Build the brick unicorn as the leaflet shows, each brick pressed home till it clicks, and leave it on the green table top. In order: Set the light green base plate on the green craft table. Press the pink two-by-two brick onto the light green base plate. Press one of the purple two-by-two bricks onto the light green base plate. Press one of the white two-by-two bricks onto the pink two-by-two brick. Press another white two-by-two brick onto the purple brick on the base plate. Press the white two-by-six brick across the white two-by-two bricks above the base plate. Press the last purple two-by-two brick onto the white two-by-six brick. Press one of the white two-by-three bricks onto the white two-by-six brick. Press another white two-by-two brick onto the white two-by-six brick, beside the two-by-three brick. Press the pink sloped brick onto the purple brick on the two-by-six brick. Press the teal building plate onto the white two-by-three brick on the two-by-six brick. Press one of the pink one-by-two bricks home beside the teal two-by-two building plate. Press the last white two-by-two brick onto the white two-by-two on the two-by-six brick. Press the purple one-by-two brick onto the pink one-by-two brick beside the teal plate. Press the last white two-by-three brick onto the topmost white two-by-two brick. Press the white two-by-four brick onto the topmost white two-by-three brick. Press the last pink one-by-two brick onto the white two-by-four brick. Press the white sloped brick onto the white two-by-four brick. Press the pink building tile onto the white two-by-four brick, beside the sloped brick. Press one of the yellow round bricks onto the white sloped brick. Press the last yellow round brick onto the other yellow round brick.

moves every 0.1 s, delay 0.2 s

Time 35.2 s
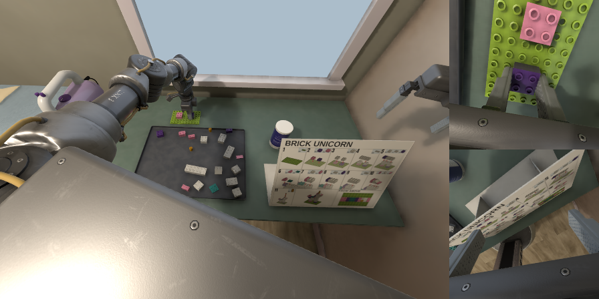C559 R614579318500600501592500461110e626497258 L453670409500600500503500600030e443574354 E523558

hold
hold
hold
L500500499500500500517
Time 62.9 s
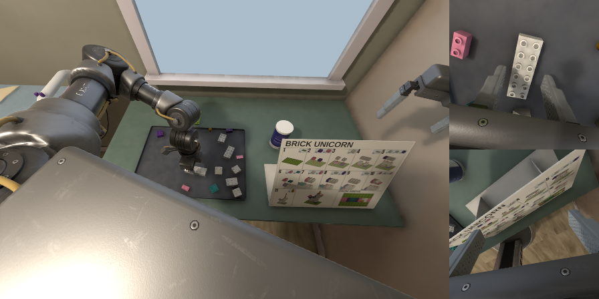C559 R614579318500600500592500461110e626497257 L467663326500600500521500598047e419567353 E523558

L501508499
L501515499
L501518499
L500517499
L500512499
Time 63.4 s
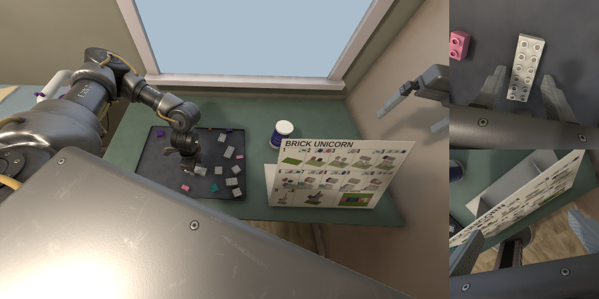C559 R614579318500600500592500461110e626497258 L467665326500600500521500598047e420569352 E523558

L500506500
hold
hold
hold
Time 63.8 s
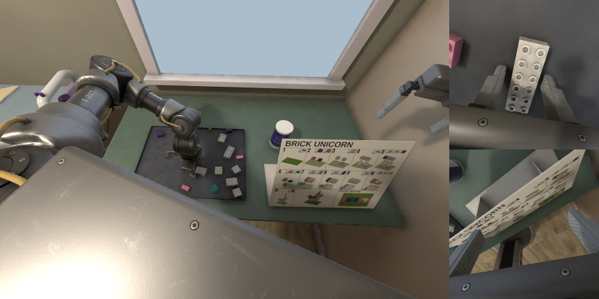C559 R614579318500600500592500461110e626497257 L467671326500600500521500598047e420573351 E523558

L500500499500500500480
hold
hold
L500500500
L500500500500500500494
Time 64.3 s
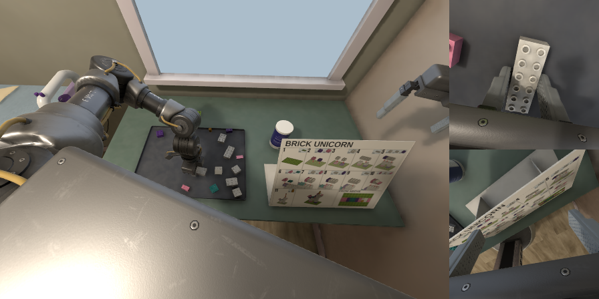C559 R614579318500600500592500461110e626497257 L467671326500600500521500598031e420573352 E523558

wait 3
L500493500
L500485502
L498472509500499500500e494476504
L495466520e486467504
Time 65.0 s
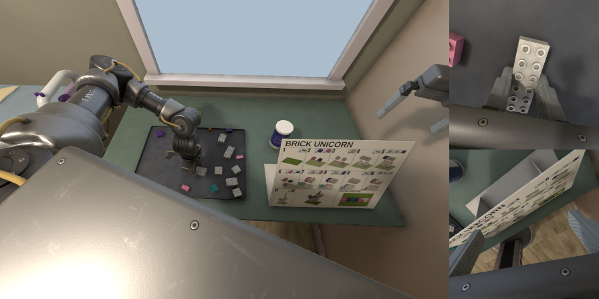C559 R614579318500600500592500461110e626497257 L467669326500600500521500598030e420572352 E523558

L489470540500497500500e477466499
L484481557500496500500
L481489568500495500500
L481493571500496500500
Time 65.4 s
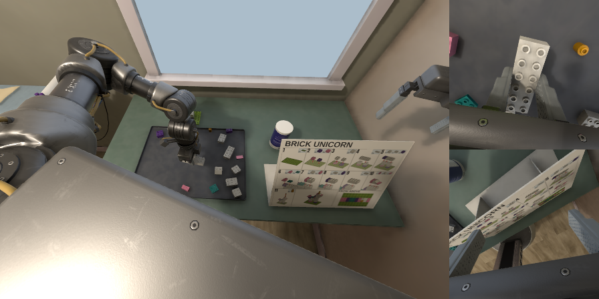C559 R613580318500600500592500461110e626497258 L464658337500600500519500598030e415562353 E523558

L481494571501496500500
L481494570501496500500
L482494571501495500500e507490503
L482494571501495500500
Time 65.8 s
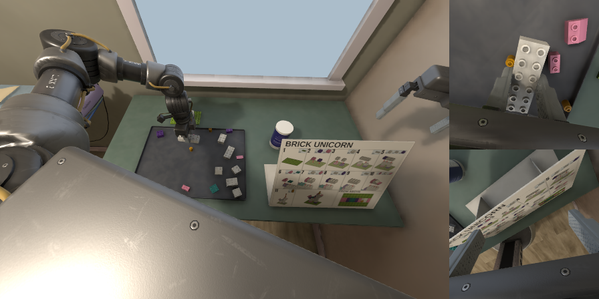C559 R614580318500600500592500461110e626497257 L457656363500600499513501599030e407557350 E523558

L482494571501495500500
L482495569501496501500
L483500562501497501500
L487507550501498501500
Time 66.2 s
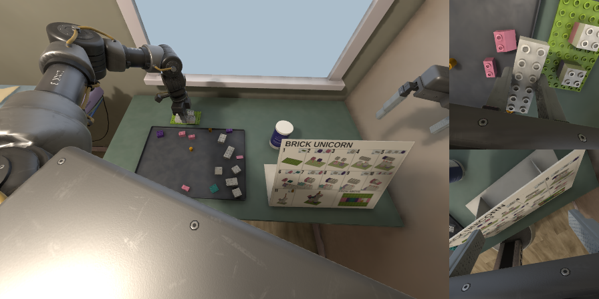C559 R614580318500600500592500461110e626497258 L450653391501600499507500600030e412554352 E523558

L492513531
L497516513
L499512503
hold
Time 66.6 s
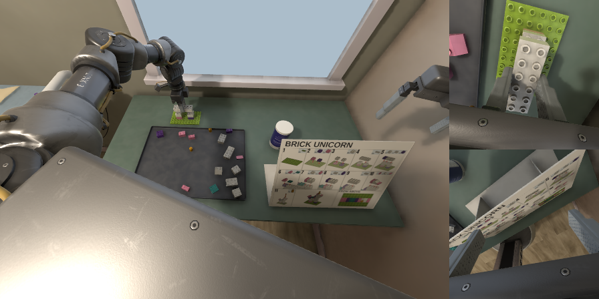C559 R613580318500600500592500461110e626497257 L445656408500600500504500600030e426558355 E523558

hold
L501500499
hold
hold
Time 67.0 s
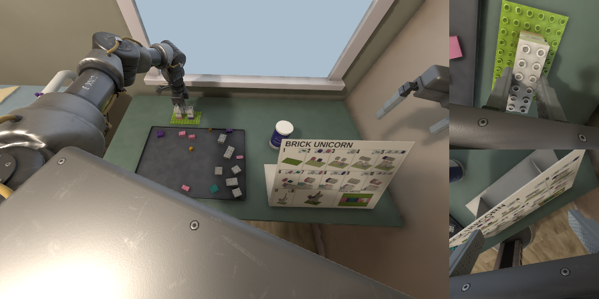C559 R614580318500600500592500461110e626497258 L445658408500600500504500600030e429561356 E523558

L500502499500499500500
L499505499
L499505499
L500504500
